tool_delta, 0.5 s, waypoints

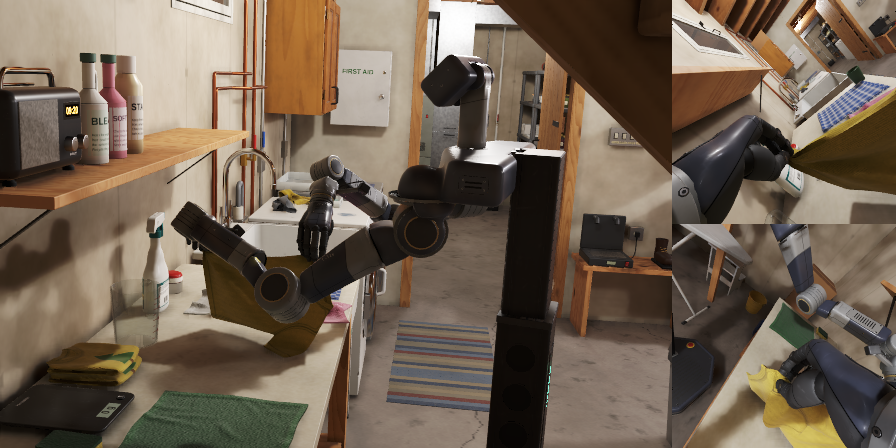R -18 447 1747, -1 100 -6, -16 -6 -99, 0, tips 16 45 122, 20 61 125, 4 59 125, -13 56 122, -28 57 109. L -308 446 1784, -11 84 54, -4 54 -84, 0, tips 16 -53 119, 23 -55 125, 5 -52 123, -12 -51 122, -27 -53 109. Base. Camera 673, 1 20 98, 100 -4 0

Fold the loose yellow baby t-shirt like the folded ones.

R505499438493501500500t503524487i500481493m500492497r500499500l500500500 L498463450522501502500t504482489i497515493m500504498r500499500l500500500 B500500500
